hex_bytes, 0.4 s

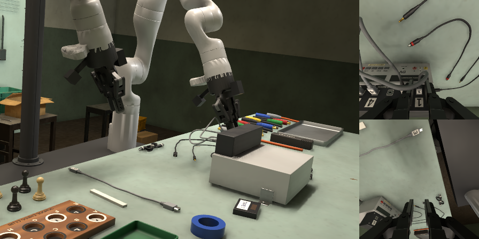R -139 173 1018, 32 92 24, -60 0 80, 21. L 174 227 1137, 36 91 -22, 51 0 86, 21. Camera 340, 2 19 98, 99 -11 0

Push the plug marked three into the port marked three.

8DA7CE81D79287C909BFD7F78207228037EC7DDBFE
